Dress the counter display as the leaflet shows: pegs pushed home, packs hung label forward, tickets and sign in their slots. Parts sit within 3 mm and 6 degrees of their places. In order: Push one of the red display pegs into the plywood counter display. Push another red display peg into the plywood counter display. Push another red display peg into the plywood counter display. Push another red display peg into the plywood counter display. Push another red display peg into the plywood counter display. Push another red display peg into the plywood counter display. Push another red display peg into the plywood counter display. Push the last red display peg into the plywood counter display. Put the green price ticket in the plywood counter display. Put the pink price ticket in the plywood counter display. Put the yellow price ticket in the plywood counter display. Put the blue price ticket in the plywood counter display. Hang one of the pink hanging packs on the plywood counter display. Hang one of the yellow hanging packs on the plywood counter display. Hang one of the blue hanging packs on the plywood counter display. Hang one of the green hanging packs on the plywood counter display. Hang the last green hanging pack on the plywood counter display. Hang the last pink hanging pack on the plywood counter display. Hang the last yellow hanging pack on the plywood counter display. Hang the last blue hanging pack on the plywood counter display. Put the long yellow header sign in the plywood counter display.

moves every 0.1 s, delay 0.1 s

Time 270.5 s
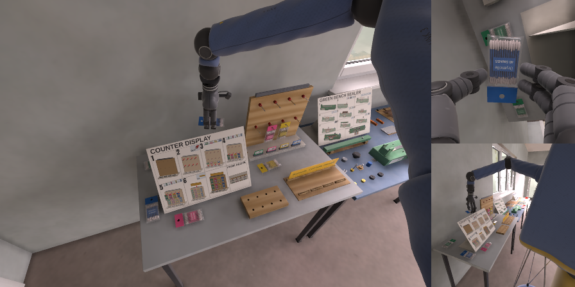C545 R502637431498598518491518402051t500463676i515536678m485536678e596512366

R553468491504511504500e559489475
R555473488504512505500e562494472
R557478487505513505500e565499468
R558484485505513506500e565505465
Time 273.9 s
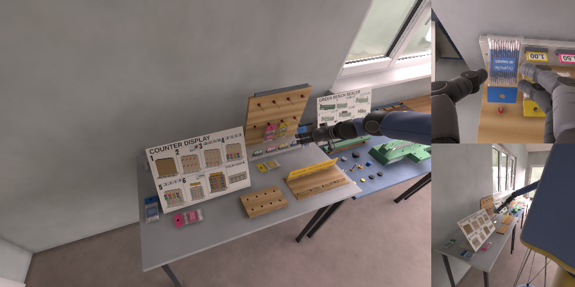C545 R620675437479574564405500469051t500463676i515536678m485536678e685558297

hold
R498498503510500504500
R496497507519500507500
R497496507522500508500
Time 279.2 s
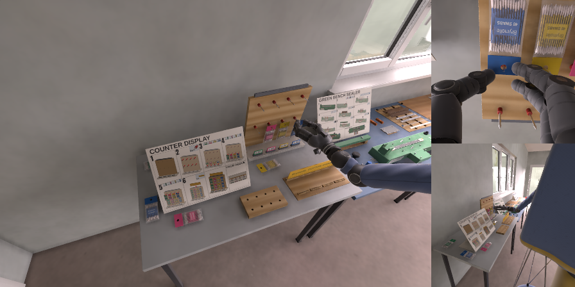C545 R616663450467500594406501467025t500476676i515523678m485524678e679582303

R498498504t500499500
R498498504i500501500
R498498502
R498498501
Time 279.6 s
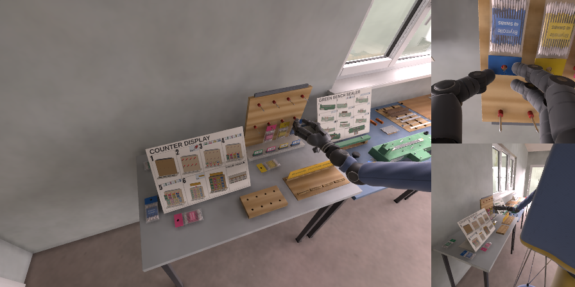C545 R616663452467500594406501467026t500475676i515523678m485524678e679583304

hold
hold
R499498497
R500498495
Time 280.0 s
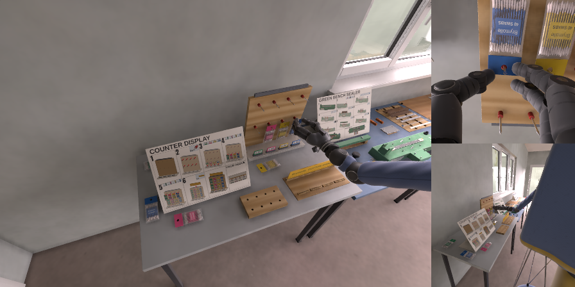C545 R616663452467500594406501467026t500475676i515524678m485524678e679583304

hold
hold
hold
hold
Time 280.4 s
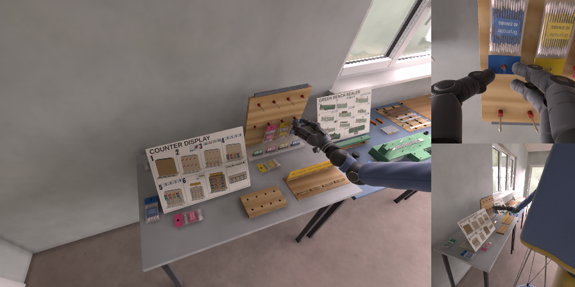C545 R616663452467500594406501467026t500475676i515524678m485524678e679583304

R499498500
R498498501
R498498501e496501507
R498498501
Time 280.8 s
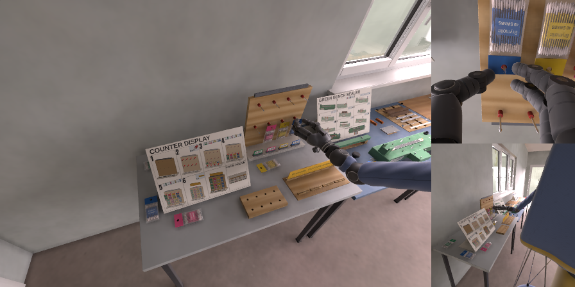C545 R616663452467500594406501467026t500475676i515524678m485524678e678582305

hold
hold
R500498497
R500498495
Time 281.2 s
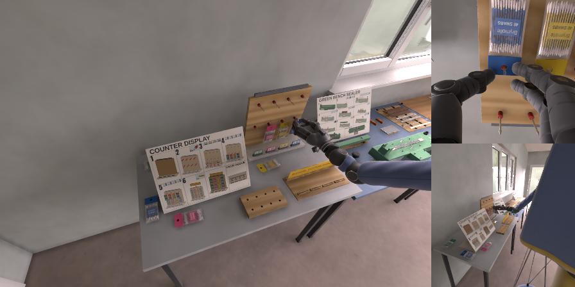C545 R616663452467500594406501467026t500475676i515524678m485524678e678582305

R500498496
hold
hold
R503498487t500491500i500509500m500509500
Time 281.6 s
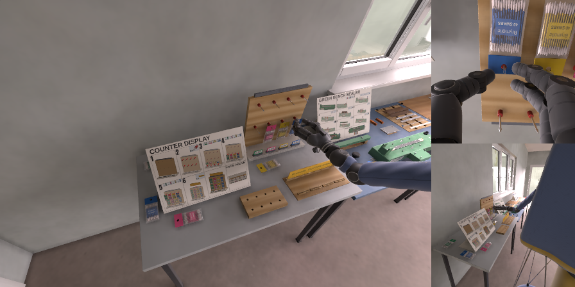C545 R616663452467500594406501467026t500475676i515524678m485524678e679582304

R505497476499500500500t500482500i500517500m500517500
R497489470491500497500t500480500i500520500m500520500
R482480470482500495500
R467471469480500493500
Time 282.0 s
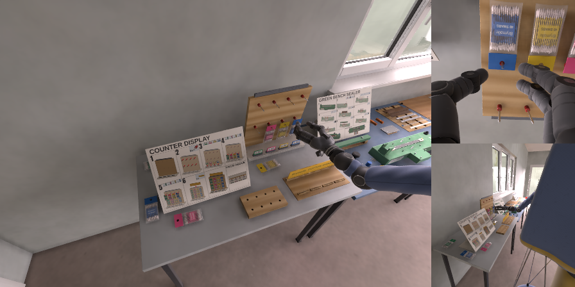C545 R615661442468510594405500468059t500458677i515540678m485540678e686573292

R456467468481499493500
R449465472482499494500
R448466475483499495500
R446467478484499495500
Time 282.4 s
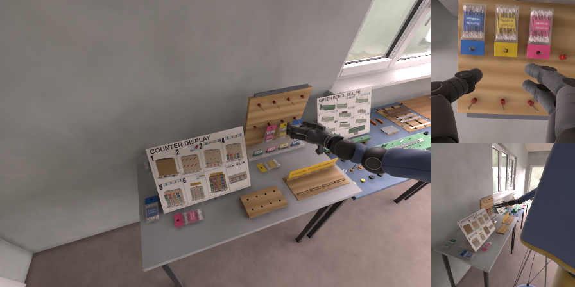C545 R597649430470537588405499468068t500454676i515544678m485545678e690564284

R445467480485499495500e493480522
R443467484484499495500
R442469487484499495500
R444473490484500495500
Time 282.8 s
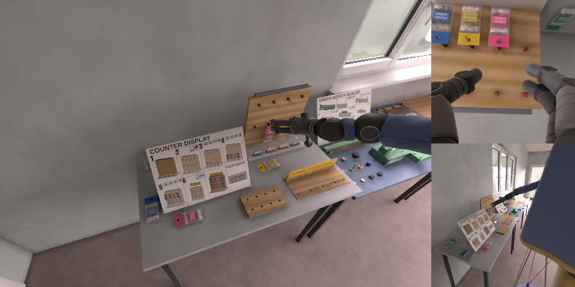C545 R573636422472557578405498468068t500454677i515544678m485545678e685555299

R447476494485501495500e462465565
R450480498485501494500
R451484501485501494500
R452489503485501495500
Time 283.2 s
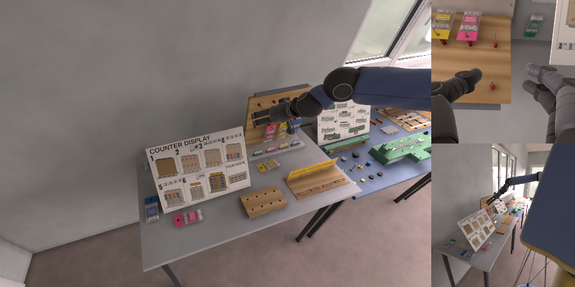C545 R552628419477573564405498468068t500454677i515544678m485545678e667541325

R453495508485501495500e443472556
R454502513485501494500e440476553
R455509518485500494500e437486550
R457521524484500494500e436497547
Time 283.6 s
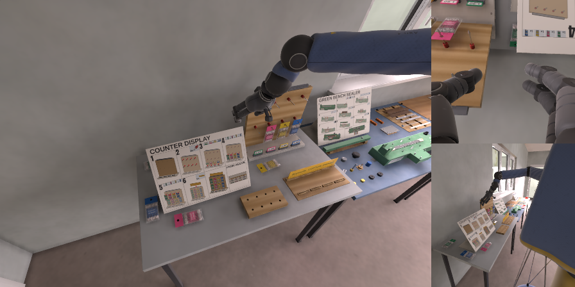C545 R533628423483587547405498470068t500454677i515544678m485545678e642531348

R462531529484501494500e434505544
R468539531485501495500e438514538
R474544532487501495500e440521533
R480548531488501495500e442528529
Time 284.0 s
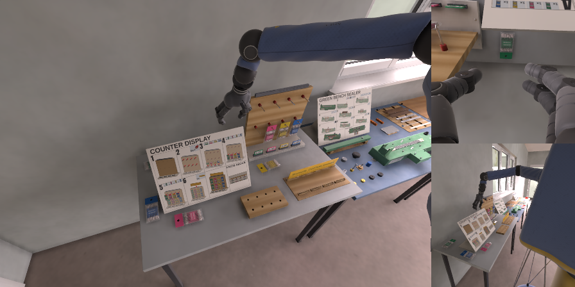C545 R518643435491596525404498471068t500454677i515544678m485545678e614535365

R484552528488500495500e440531526
R488556525488500495500e440534522
R491556520489501495500e441535518
R495550512490501496500
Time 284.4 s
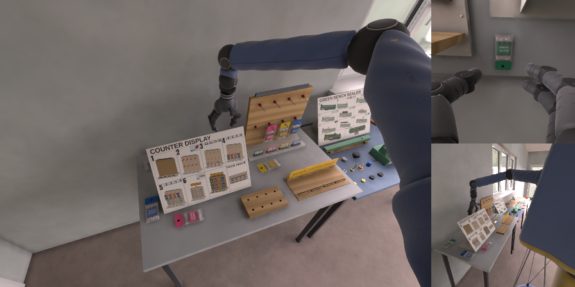C545 R512667447498600505404499471068t500454677i515544678m485545678e588548375

R498540506492500497500
R500527502496500498500
R500515499
hold
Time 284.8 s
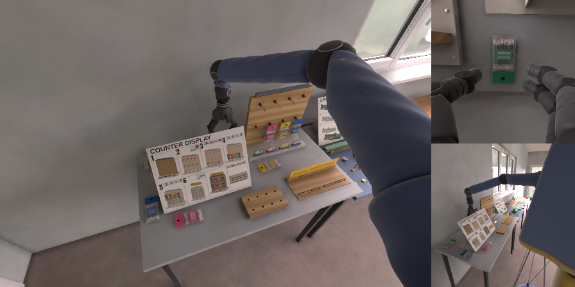C545 R512682449501600494404499472068t500454677i515544678m485545678e578557376

R500500499
hold
R499499499
R499503498
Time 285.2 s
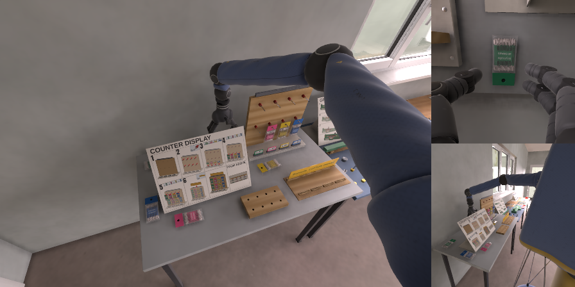C545 R512683449501600495404500472068t500454677i515544678m485545678e577557377

R499515498500498500500
R499527498500497500500
R498531497
R498527498500499500500
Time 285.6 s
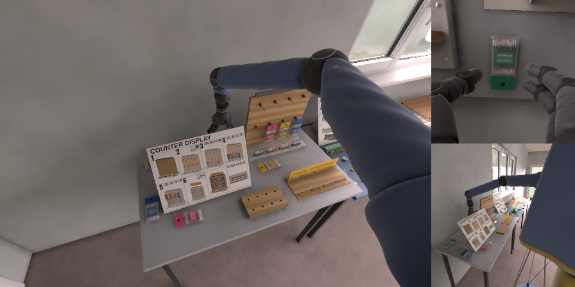C545 R512692449501600495405500469068t500454677i515544678m485545678e575564377

R499519497
R499510498
R500503499501500500500
R500500499
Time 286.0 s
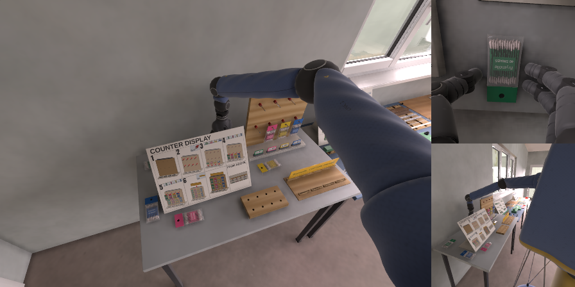C545 R512699449501600494405499469068t500454677i515544678m485544677e574568376

Rm500500501
hold
Rt500505500i500495500m500495501
hold
Rt500505500
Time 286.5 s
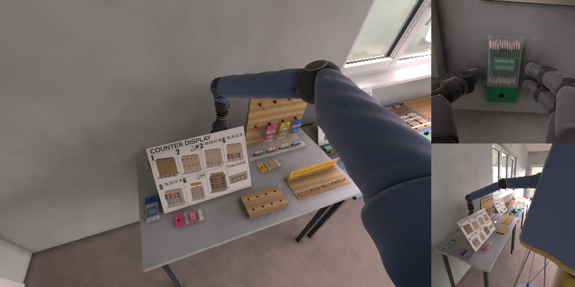C545 R512699449501600495405499469065t500456677i515543678m485544678e574568377

Rt500505500i500495500m500495500
Rt500505500i500495500m500495500
Rt500505500m500495500
Rt500501500i500500501m500495500
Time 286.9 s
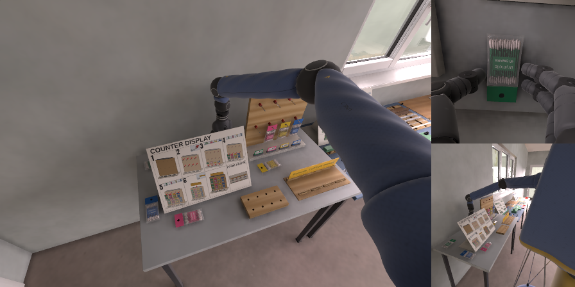C545 R511699449500600495405499469056t500461677i515538678m485543678e575568377

Rm500495500
Rt500499500m500495500
Rt500502500i500498500m500499500
Rt500505499i500495499m500497500
Rt500508498i500493498m500494499
R500496498t500508498i500493498m500493499
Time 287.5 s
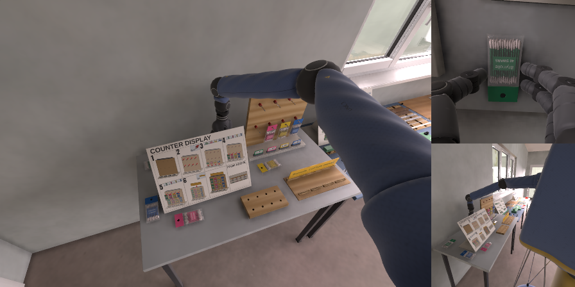C545 R512699449500600495405499469053t500464676i515538679m485541678e575568377

R500483498t500508498i500492498m500493499e497491501
R499466498501500499500e502478501
R499449497
R499439495502500500500
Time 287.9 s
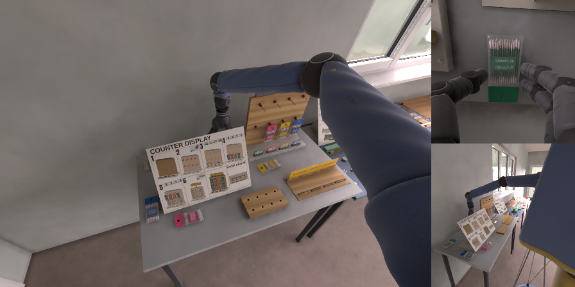C545 R512687448501600496405500469051t500464676i515537678m485538678e578559376

R500434492502500501500
R501433490502500501500e520461495
R502433488502500501500
R504433486502500501500
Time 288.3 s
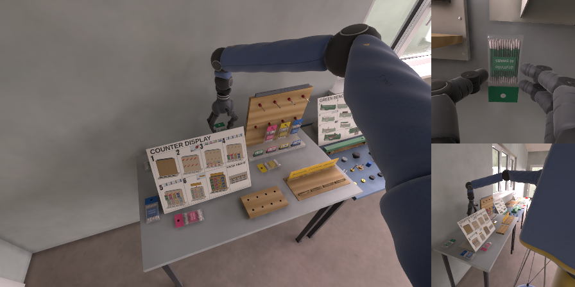C545 R512659445500600501405500469051t500464676i515537678m485538678e589542374

R507434483503500501500
R511437480504500501500e532465485
R517442476506500502500e540468481
R525450472507500502500e548471476
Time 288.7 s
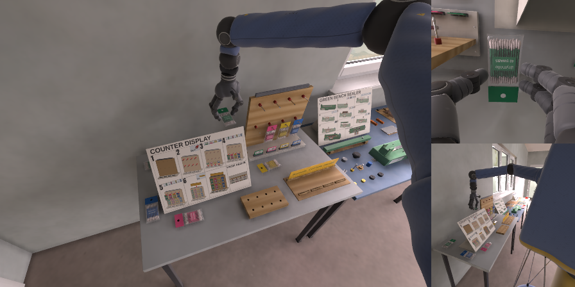C545 R517632437497600509405500469051t500464676i515537678m485538678e605526367

R533464468508500503500e556478471
R539477467509500504500e561489467
R544494467509500504500
R545507468510500504500
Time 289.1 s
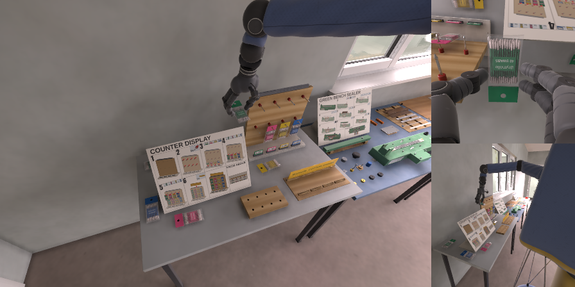C545 R533622424493597523405500469051t500464676i515537678m485538678e632520353

R545521471511500504500
R543532475512500504500e563533457
R539543480512500504500e554537459
R533549485511500504500e546543462
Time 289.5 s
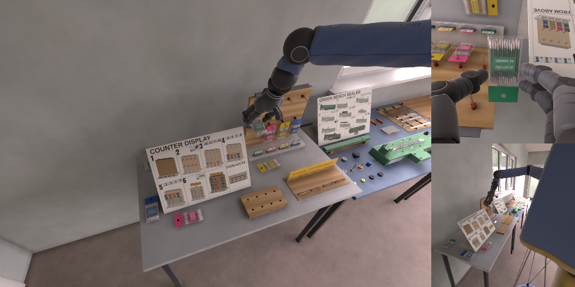C545 R552636414487591540405500469051t500464676i515537678m485538678e657533335

R527556490511500504500e540547464
R522559496512500505500e535549465
R517559500512500505500e528547469
R513554504511500504500e521542476
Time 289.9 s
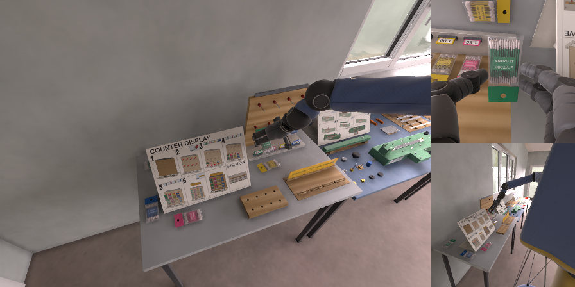C545 R562661413482582554405500469051t500464676i515537678m485538678e670552323

R508542507510500503500e514533483
R503526510509499503500e508522488
R499514509506499502500e503515494
R498504507
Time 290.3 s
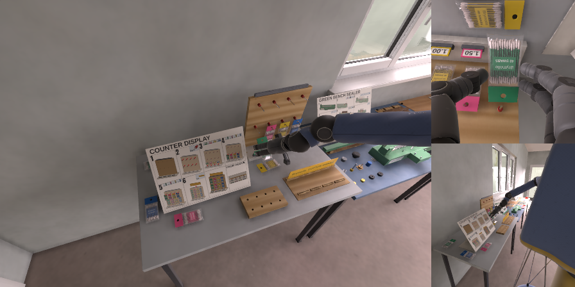C545 R564674416480575563405501469051t500464676i515537678m485538678e673562319

R497499504501500501500
hold
hold
hold
R496498503508500504500
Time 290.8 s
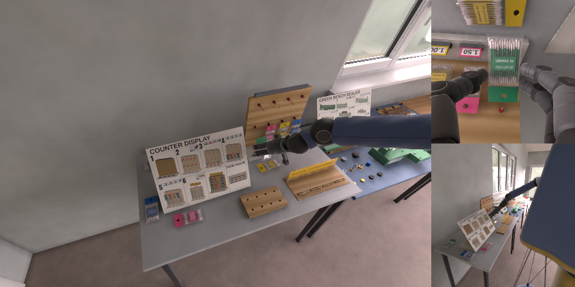C545 R564675418479574563405500469051t500464676i515537678m485538678e673562319

R494497506515500507500
R496497507518501508500
R497496509519501508500
R496497510518500507500e500524495
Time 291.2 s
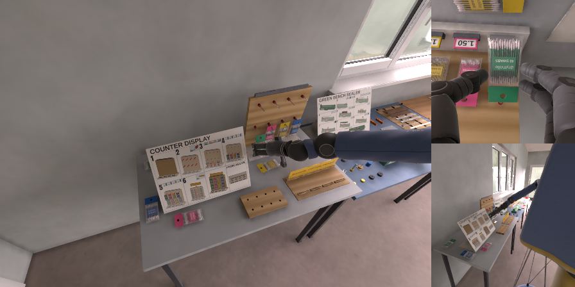C545 R562674421474559577405498469051t500464676i515537678m485538678e676572313

R496498511513500505500
R496499512509500503500
R496501511508500503500
R497502511510500504500
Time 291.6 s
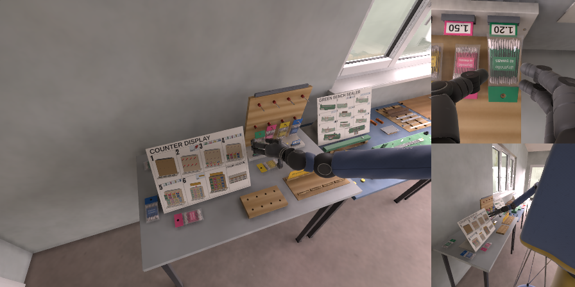C545 R561673427471543585405497469051t500464676i515537678m485538678e674578314

R498503509514500505500
R499504508517500505500
R499505506519501506500e481538511
R497504504518501506500e479537512
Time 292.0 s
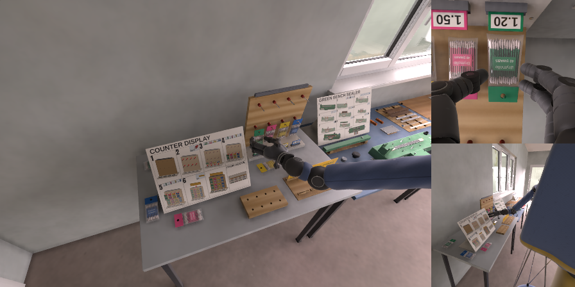C545 R560674431468523592405497468051t500464676i515537678m485538678e668590318

R496503502514501504500
R496502500509501502500
hold
hold
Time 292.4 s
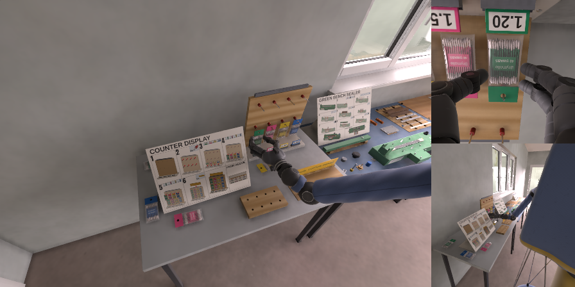C545 R559676432468506594405498468051t500464676i515537678m485538678e663599320

hold
hold
Rt500505499i500495499m500497499
Rt500501500i500499500m500499500
Rt500499500i500501500m500501500
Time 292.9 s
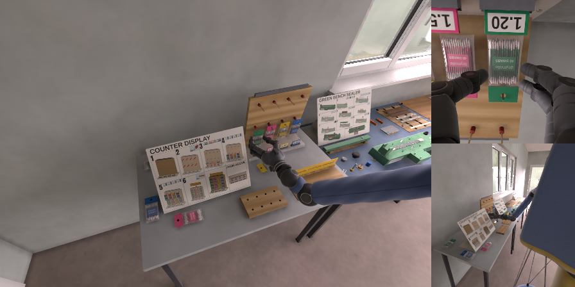C545 R559676432468506595405498468052t500464676i515538678m485539678e663600320

Rt500498500i500503500m500503500
Rt500497500i500504500m500504500
Rt500496500i500504500m500504500
Rt500495500
Rm500500501
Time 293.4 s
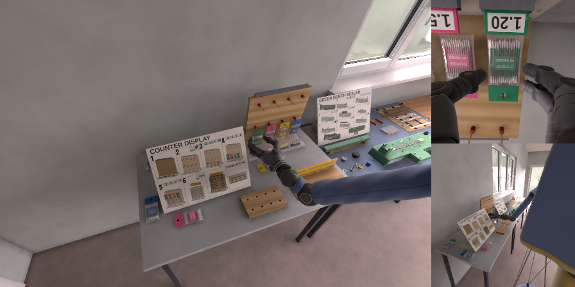C545 R559676432468506595405498468059t500460676i515541678m485542678e663600320

Rt500497500
Rm500499500
R499498498
R500498496
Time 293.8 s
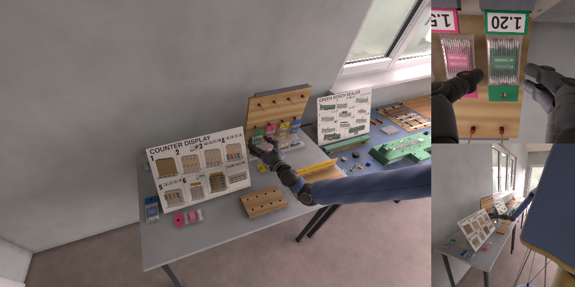C545 R559676432468506595405498468063t500457676i515542678m485542678e663600320

R501498494
hold
hold
hold
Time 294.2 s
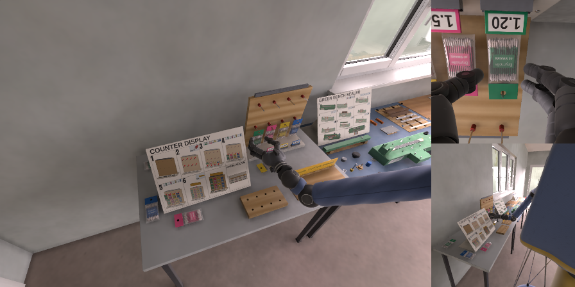C545 R560676431468506595405497468063t500456676i515542678m485542678e664600320

hold
R501497494t500507500i500492500m500493500
R502495490t500512500i500488500m500488500
R501491492501500500500i500488500m500488500
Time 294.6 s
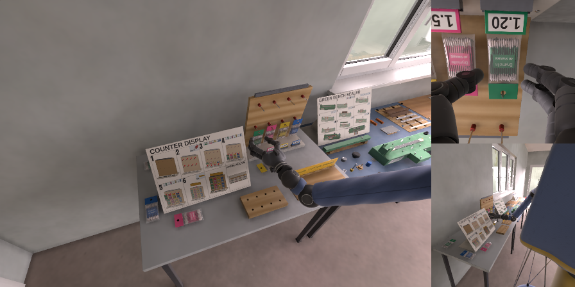C545 R560675429468506595405498468058t500459676i515539678m485539678e665599318

R500487497502499500500t500511500i500488500m500488500
R499485499502499499500t500501500i500499500m500499500e502494500
R499485499502500499500t500504499i500497499m500497499e502494501
R499485500502500500500t500504500i500495500m500495500
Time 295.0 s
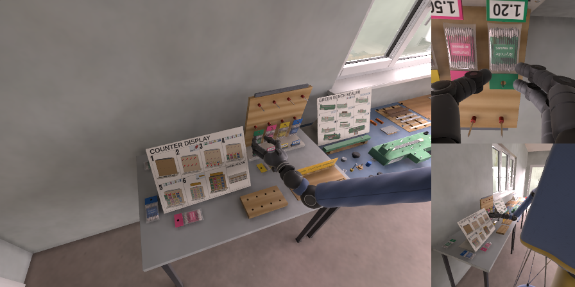C545 R560671428467504594405499467037t500469676i515529678m485529678e666597318

R499485499502500500500t500504500i500495500m500496500
R498485499503500500500t500503501m500496501
R498487500t500501500m500499500
R498491502t500504499i500497499m500497499
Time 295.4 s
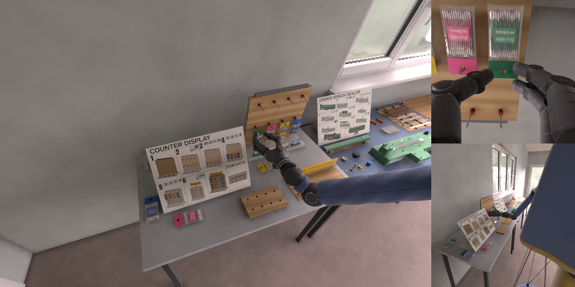C545 R560664429467501595405500467028t500474676i515524678m485525678e667595317

R498495504501500499500t500501500i500499500m500499500
R498498504t500504499i500497499m500497499
R498498504t500498501i500501501m500501501
R497498504t500500501m500500501
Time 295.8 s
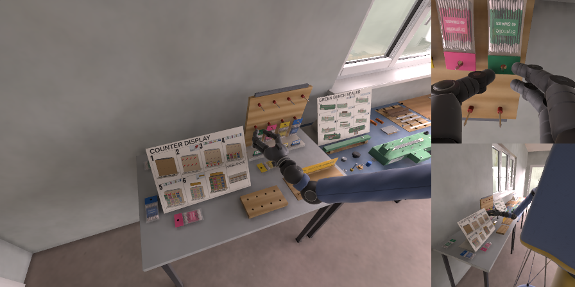C545 R560663431468500595405501468024t500476676i515522677m485523678e667595318

R497498504t500499501i500501501m500501501
R497499504
R497498504
R497498503e498497504
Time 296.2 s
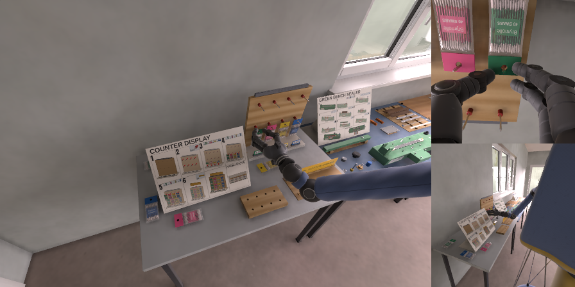C545 R559663433467500595405501467026t500475677i515524678m485524678e666596319

hold
hold
hold
R500499497
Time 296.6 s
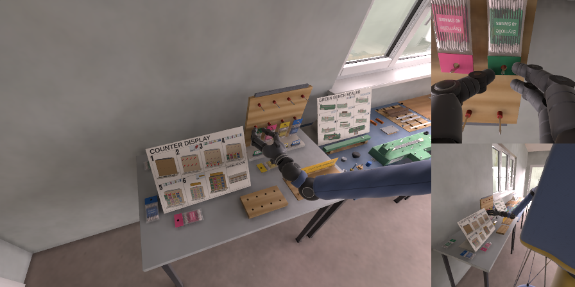C545 R559663434467500595405501467026t500475677i515524678m485524678e665595320

R500499496
R500498496
hold
hold
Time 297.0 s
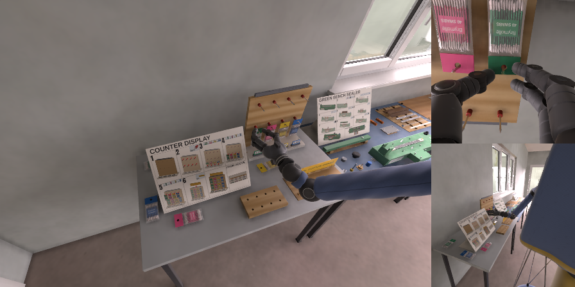C545 R559663433468500595405501468026t500475677i515524678m485524678e666595319

hold
hold
R503498487t500499500i500501500m500501500
R506497477498500501500t500490500i500509500m500509500
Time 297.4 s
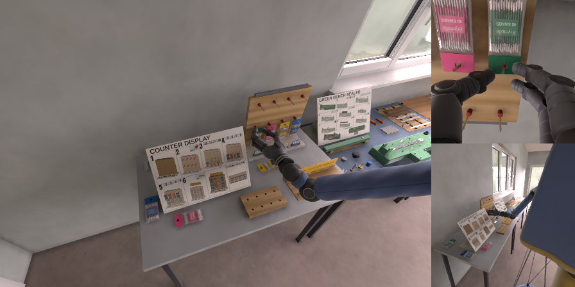C545 R559663432467500595405501467026t500475677i515524678m485524678e666595318

R505491478488500506500t500482500i500518500m500518500
R501483486479500511500t500480500i500520500m500520500e525461480
R496476493476501511500e523454483
R493473498478502509500e518456487
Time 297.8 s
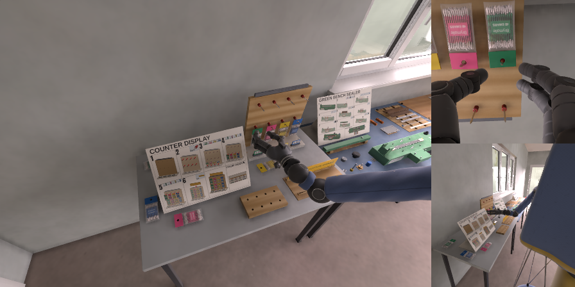C545 R561659425467516593406484470060t500458677i515540679m485540679e675583311

R492471500479503509500
R488469502480503508500
R485468503481504507500
R483468503482504506500
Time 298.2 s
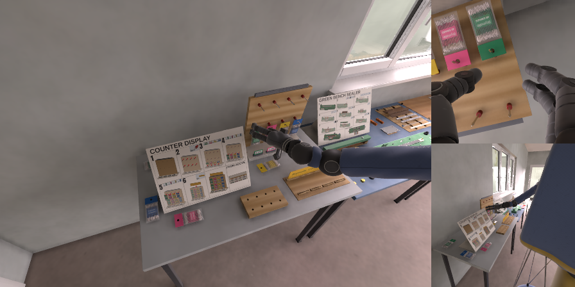C545 R556648425468538587408464482068t500454677i515545678m485545679e678568309

R481468503482504506500
R475470504482505505500e481465530
R468471505482507505500e472464543
R463472505482508505500e465469547
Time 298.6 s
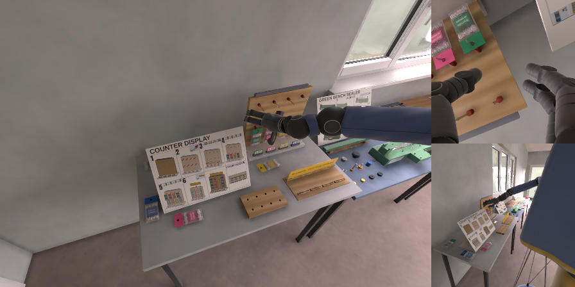C545 R547636427470556577412453500069t500454677i515545678m485545679e671554321

R456478503482508504500e457476550
R450483503483508504500e449476554
R444488502484508503500e442475554
R441494501485508502500e437479552
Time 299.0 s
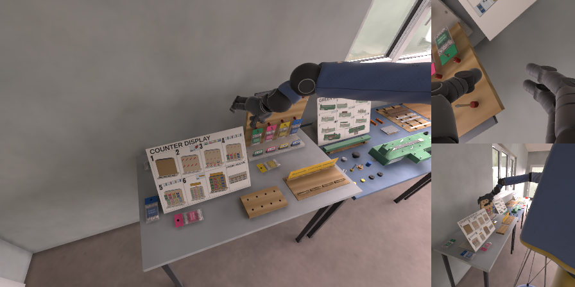C545 R529628428473571565417448522069t500454677i515545678m485545679e651544343

R438500499486508502500e436484547
R437504498487508502500e434491543
R437508497487508502500e434496538
R436513496488508501500e433501534
